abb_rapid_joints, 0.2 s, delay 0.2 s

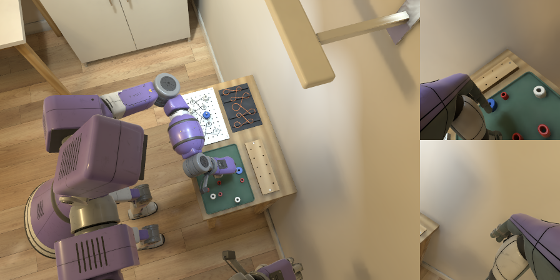R joints 21 117 20 111 102 -61 32, 473 -339 402, 0 0 -100, 100 0 0, 96, tips 15 -12 123, 21 106 124, 4 106 125, -13 107 122. L joints 89 26 -91 112 25 -87 90, 469 4 62, 0 1 -100, -100 -1 0, 20, tips 15 -22 124, 14 -72 126, 7 -43 74, -10 -40 66. Torso joints 433. Base. Camera 333 -258 1298, 9 32 -94, 96 -27 0
T_ROB_R: MoveAbsJ [21.1,117.2,20.4,110.9,101.9,-60.9,32.1], vmax, fine, tool0;
T_ROB_R: g_MoveTo 96.0;
T_ROB_R: Set_thumb [14.9,-12.0,123.1];
T_ROB_R: Set_index [21.1,105.6,124.2];
T_ROB_R: Set_middle [3.9,106.3,125.3];
T_ROB_R: Set_ring [-12.5,106.7,121.6];
T_ROB_L: MoveAbsJ [88.5,25.8,-91.0,112.3,25.4,-87.2,89.6], vmax, fine, tool0;
T_ROB_L: g_MoveTo 20.1;
T_ROB_L: Set_thumb [14.7,-22.2,124.4];
T_ROB_L: Set_index [14.4,-71.6,126.0];
T_ROB_L: Set_middle [6.7,-43.1,74.1];
T_ROB_L: Set_ring [-9.8,-40.4,65.9];
Set_torso [433.1];
Set_base [0.0,0.0,0.0];

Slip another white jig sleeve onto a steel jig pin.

T_ROB_R: MoveAbsJ [21.3,117.2,20.5,110.8,102.1,-61.0,32.1], vmax, fine, tool0;
T_ROB_L: MoveAbsJ [89.0,9.9,-90.5,96.4,26.0,-87.2,89.3], vmax, fine, tool0;
T_ROB_L: g_MoveTo 20.0;
T_ROB_L: Set_thumb [14.9,-21.6,124.4];
T_ROB_L: Set_index [14.3,-71.3,125.9];
T_ROB_L: Set_middle [6.6,-43.3,74.3];
T_ROB_L: Set_ring [-9.9,-40.6,65.7];
